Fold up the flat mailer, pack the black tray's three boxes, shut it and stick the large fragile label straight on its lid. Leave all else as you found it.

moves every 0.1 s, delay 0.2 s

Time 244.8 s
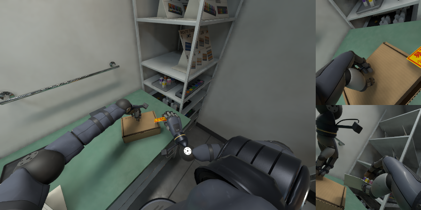C541 R508618356463547580488412546018t515529624i520563625m505563625r487563622l473565610e607597296 L468632369512599495499495400016t514467624i521439626m503433628r487439622l472437610e421578277 E466542

R473503511499494504500 L489485494500499500500e484482498
R472504512500495504500 L486485492m500501499e482484496
R472505511500495504500t500501500 L483485490500498499500e480489493
R473506511500495503500 L481485489499498499500
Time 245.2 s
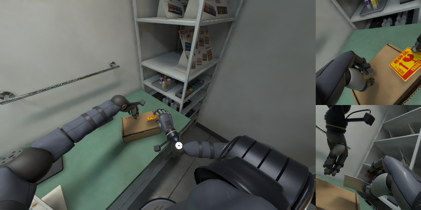C541 R495619361454545577490412546020t515528625i520563625m505563625r487563622l473565610e599606298 L464625367512599495500495400013t514467624i521439626m504439626r487439622l472437610e416573277 E466542

R473508511499495503500 L479485488499498500500
R474508511499495504500 L478486487500497500500
R483506507500496503500 L485490491500498500500
R493502502 L494496496
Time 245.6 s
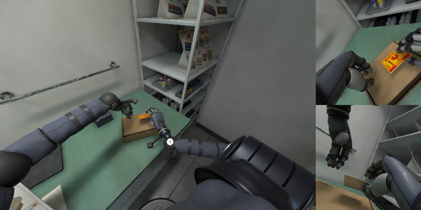C541 R483622366447543573491412546019t515529625i520563625m505563625r487563622l473565610e590614300 L456619362512599495503495400013t514467624i521439626m504439625r487439622l472437610e407569273 E466542

hold
Rt501500500
hold
hold
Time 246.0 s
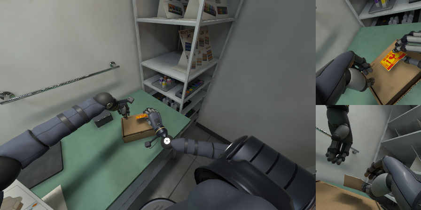C541 R480623367444542571491411545019t515529625i520563625m505563625r487563622l473565610e586616301 L453617361512599495505495400013t514467624i521439626m504439625r487439622l472437610e403568271 E466542

hold
R500499499t500500499
hold
hold
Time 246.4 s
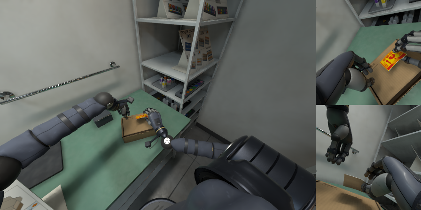C541 R480623367444542572491411545019t516529624i520563625m505563625r487563622l473565610e586616301 L453617361512599495505495400013t514467624i521439626m504439625r487439622l472437610e403568271 E466542

hold
Rt499500500
R500500500 L500500501
R500504500t499500501 L505504504500501500500
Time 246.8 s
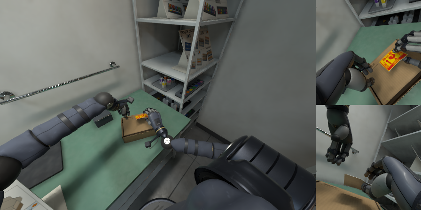C541 R480623367444542572491411545019t515529624i520563625m505563625r487563622l473565610e586616301 L453617361512599495505495400013t514467624i521439626m504439625r487439622l472437610e403568271 E466542

R499508500499500501500 L511509508500503500500
R499511499499501501500 L515512510500504500500
R499511500499501501500 L514511510500503500500
R500510499e498501500 L512509507500502500500
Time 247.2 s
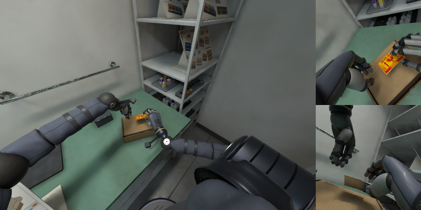C541 R479626367444542572492412546019t515529625i520563625m505563625r487563622l473565610e585617300 L457620364512599495501494400013t514467624i521439626m504439625r487439622l472437610e408570273 E466542

R500510498499500500500e499500501 L510508505
R500509498497500499500 L509507505
R500508498495500498500 L509507505501500500500
R501507499493500498500t501500500 L508507505
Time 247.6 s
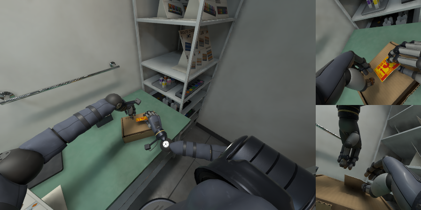C541 R479630367444544571493413548019t515529625i520563625m505563625r487563622l473565610e585617300 L462624366512599494499494400013t514467624i521439626m504439625r487439622l472437610e413572276 E466542

R500505500491500497500 L508508504
R500503501490500497500 L508508504
R499503501491500497500 L508507504
R499502501494500498500 L506504503
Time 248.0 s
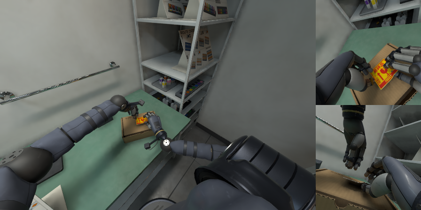C541 R480633366446554565490420559019t515529625i520563625m505563625r487563622l473565610e585617300 L465627369512599495499495400013t514467624i521439626m504439625r487439622l472437610e417574277 E466542

hold
hold
Rt500500499
L500501500
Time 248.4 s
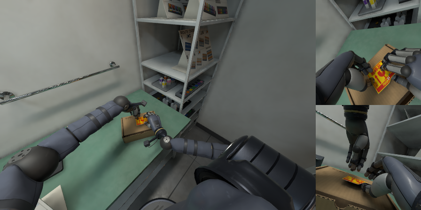C541 R479634367447559561488423563019t515529625i520563625m505563625r487563622l473565610e585616301 L467629369512599495499495400013t514467624i521439626m504439625r487439622l472437610e419574278 E466542

L507509502500502500500
Rt499499500 L513519504500504500500
L511523503
L505520501
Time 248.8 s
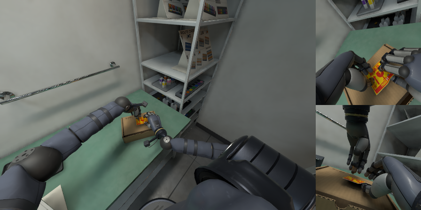C541 R479633367447559562488423563019t515529624i520563625m505563625r487563622l473565610e586616302 L469631370512599495497495400013t514467624i521439626m504439625r487439622l472437610e420575279 E466542

L500511500
Rt500502500 Li500499500
L498500499t501499500r500499500e498496501
Rt501503500 L498493498499499500500m500498502
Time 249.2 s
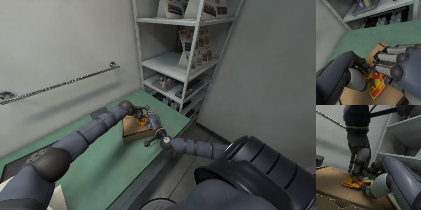C541 R479634367447559562488423563021t514527624i520563625m505563625r487563622l473565610e585616302 L471636371512599495495496400012t515467624i521441625m504440624r487439622l472437610e425578279 E466542

Rt501503500 L498491491500491500500i500499500
L500493483500483500500m500500501
L499500486500486500500m500501499
L500506495m500501499
